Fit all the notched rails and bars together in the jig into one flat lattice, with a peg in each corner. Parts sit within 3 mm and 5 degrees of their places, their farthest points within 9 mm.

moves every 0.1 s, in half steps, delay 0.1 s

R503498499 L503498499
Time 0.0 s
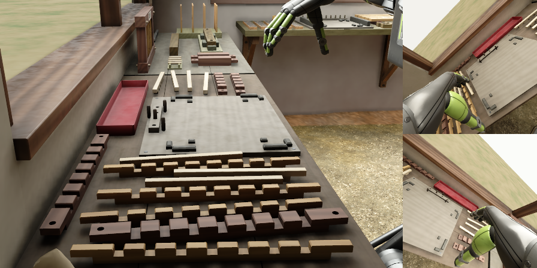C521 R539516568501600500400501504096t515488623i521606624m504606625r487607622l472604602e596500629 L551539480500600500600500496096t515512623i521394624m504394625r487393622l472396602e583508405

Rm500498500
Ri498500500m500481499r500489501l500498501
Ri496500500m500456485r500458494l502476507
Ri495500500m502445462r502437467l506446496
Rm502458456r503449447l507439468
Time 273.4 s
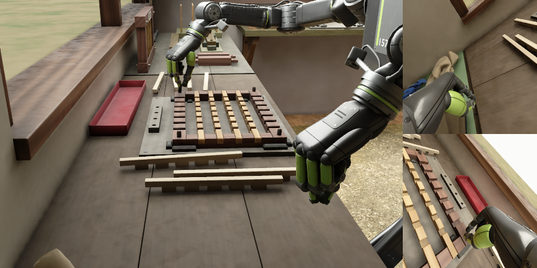C521 R485580564501600499415500447000t515538624i516556626m506543573r490540565l479539558e573538610 L540572381501600501598499521000t514462623i519451625m506456568r490459560l479460555e634518355

Ri500500499
Ri500499500r500500501
Ri500500501
R501498503i500500501
R500498504
R498498503
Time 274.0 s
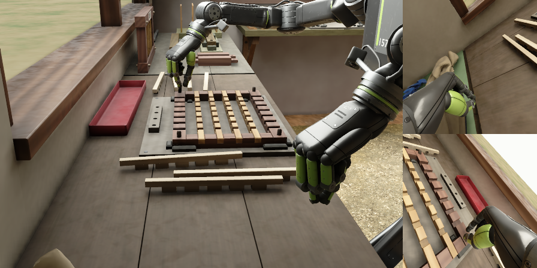C521 R485580564501600499415500447000t515537625i516557626m506543574r490540566l478539559e573538610 L540572381501600501598499521000t514462623i519451625m506456568r490459560l479460555e634518355

R498498503
R500498504
R500498504
R499498506
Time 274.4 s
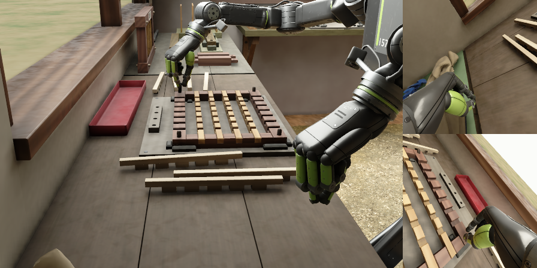C521 R485580565501600499415500447000t515537625i516556626m506543574r490540566l478539559e572538610 L540572381501600501598499521000t514462623i519451625m506456568r490459560l479460555e634518355

hold
R501496503
Ri500500499
R502498501
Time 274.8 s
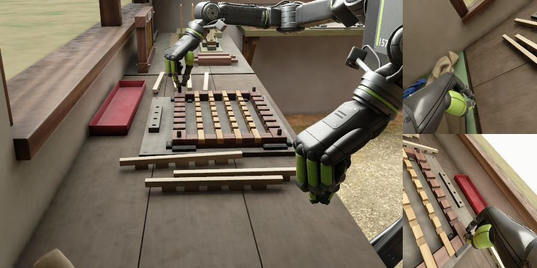C521 R484580566501600499415500447000t515537625i516557626m506543574r490540566l478539559e572538610 L540572381501600501598499521000t514462623i519451625m506456568r490459560l479460555e634518355

R503498499
hold
hold
R503498499i500499500
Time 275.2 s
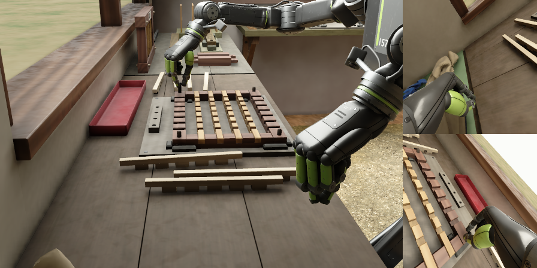C521 R484580566501600499415500447000t515537625i516557625m506543574r490540566l478539559e572538610 L540572381501600501598499521000t514462623i519451625m506456568r490459560l479460555e634518355

hold
R503498499t500494500i499505500 Li499499500
R504498498i499507499
R506498494i499506500
hold
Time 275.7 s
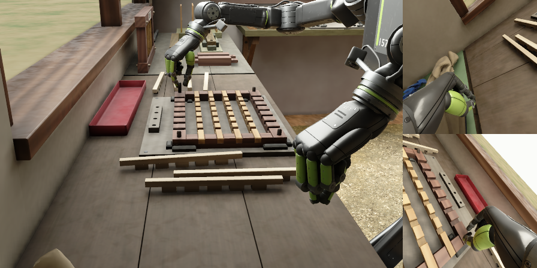C521 R485580565501600499415500447005t515532625i515561625m506543574r490540566l478539559e572538610 L540572381501600501598499521000t514462623i518451625m506456568r490459560l479460555e634518355

R503494499 Li500498500
R503484499 Li500498500
R500476500 Li500498500
R495474508 Li500498500
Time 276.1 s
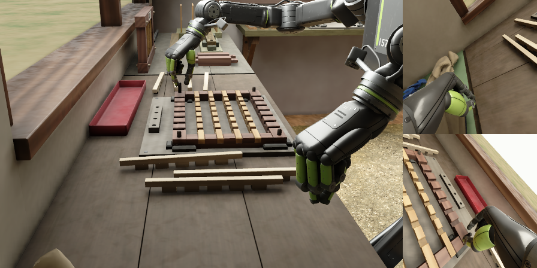C521 R485578565501600499415500447007t515532625i515563625m506543574r490540566l478539559e573537610 L540572381501600501598499521000t514462623i518451625m506456568r490459560l479460555e634518355

R491478518 Li500498500
R493486515 Li500498500
Li500498500
Li500498500
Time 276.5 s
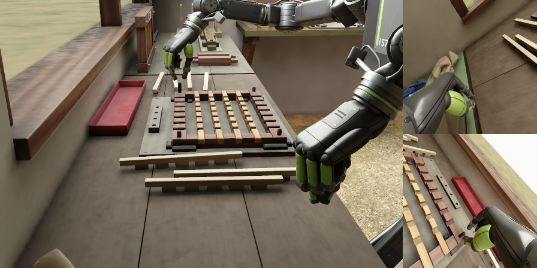C521 R483574567501600499415500447007t515531625i515563625m506543574r490540566l478539559e571537610 L540572381501600501598499521000t514462623i518451625m506456568r490459560l479460555e634518355

Li500498500
Li500498500
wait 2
R501500498t500506500i500495500
R499500497
R499500497t500506500i500495500
Rt500506500i500495500
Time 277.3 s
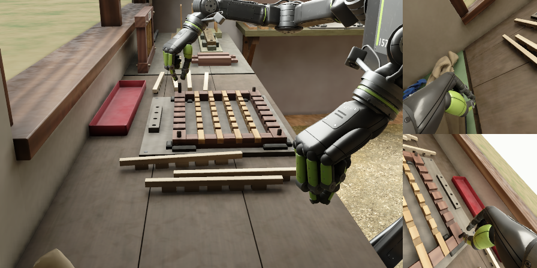C521 R483575567501600499415500447000t515536625i516559626m506543574r490540566l478539559e571537610 L540572381501600501598499521000t514462623i519451625m506456568r490459560l479460555e634518355

R503500499t500506500i500495500
R503502499i501494500 Li500497500
R503506499t500503499 Li500497500
R502510501t501507498i501493498m500500499r500500499 Li500497500
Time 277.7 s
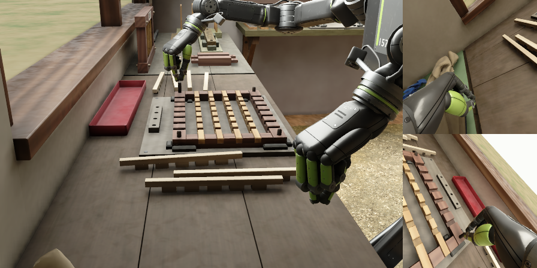C521 R483575567501600499415500447000t515541625i516554626m506543574r490540566l478539559e571537609 L540572381501600501598499521000t514462623i519451625m506456568r490459560l479460555e634518355

R502514504t501511496i502489496m500500497r500500497l500500497 Li500498500
R503516507t501506498i501495498l501500497e507496504
R505524508503500499500t501509497i501492497m500500497r500500497e505496503
R506534506m500500497r500500497l501501498
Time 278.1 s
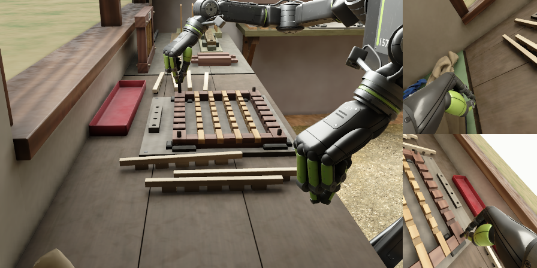C521 R483577567500600499415499447000t515543624i517554626m506543572r490540563l479539557e572537610 L540572381501600501598499521000t514462623i519451625m506456568r490459560l479460555e634518355

R504536505m500500497
Rm500500497r500501498l500501498
hold
hold
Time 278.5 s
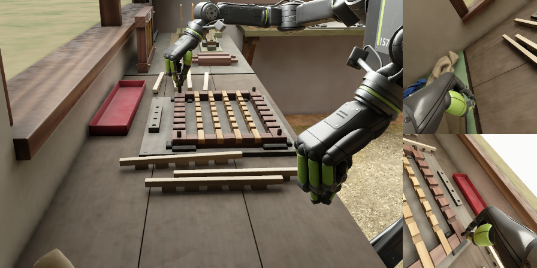C521 R483580568499600500415500447000t514544624i516554626m506543568r490540561l479541554e572537610 L540572381501600501598499521000t514462623i519451625m506456568r490459560l479460555e634518355

hold
R504512500
R503510499
R503518499
R503524499m500501500r499501499
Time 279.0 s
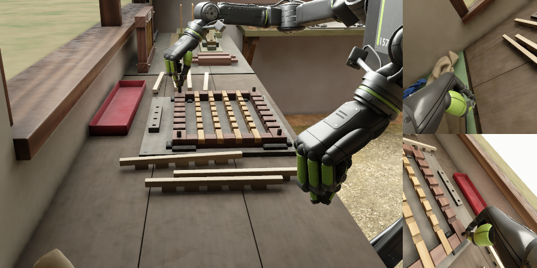C521 R483580568500600500415500447000t514544624i516554626m506543567r490541560l479541554e572537610 L540572381501600501598499521000t514462623i519451625m506456568r490459560l479460555e634518355

R504530500
R504532500t502508498
R502526501
hold
